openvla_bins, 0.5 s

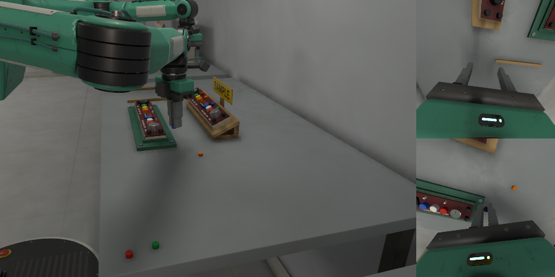R -88 -45 926, 0 93 36, 67 27 -69, 11. L -81 -292 1359, 0 93 38, -98 8 -20, 60. Base. Camera 1179, 0 -93 -37

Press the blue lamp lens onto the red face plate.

87 96 207 128 190 153 0 128 128 128 128 128 128 138 128 128 128
